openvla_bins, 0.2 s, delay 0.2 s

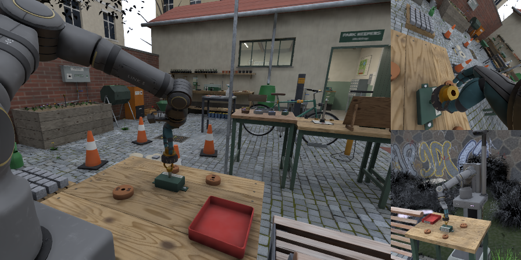R -90 62 640, -3 97 25, -31 -25 92, 47, tips 13 9 104, 18 69 105, 3 69 105. Base. Camera 361, 2 -97 -25

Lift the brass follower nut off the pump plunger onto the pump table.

128 128 128 126 199 147 150 128 128 128 128 128 128 128 128 128 128 128 128
